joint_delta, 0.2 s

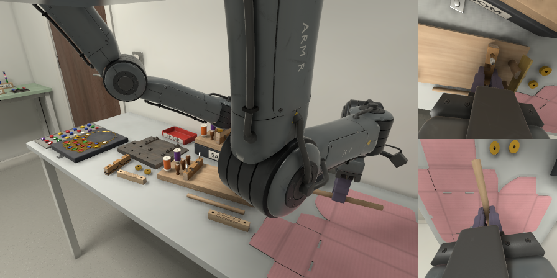R joints 1 -1 17 91 -28 -92 -90, 422 -319 124, 0 0 -100, 98 19 0, 13. L joints 22 -10 -37 48 -18 -71 66, 442 -42 46, 0 0 -100, 20 -98 0, 17. Torso joints 650. Base. Camera -168 -340 503, 73 53 -42, 59 -81 1

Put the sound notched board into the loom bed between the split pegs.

R500500500501500500500487 L501500500498501502500515 B500500500
